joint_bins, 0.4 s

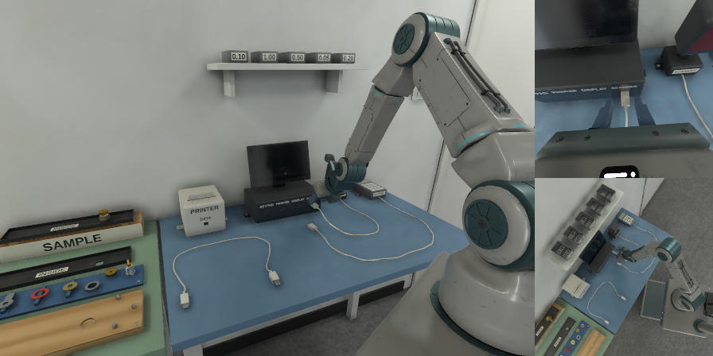R joints 39 46 12 116 -2 -24 -11, 593 -269 73, 65 -24 -72, -35 -94 0, 38. Torso joints 543. Camera 52 475 503, 68 -63 -36, -68 -73 0

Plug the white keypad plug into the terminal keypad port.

140 113 140 176 114 97 122 87 128
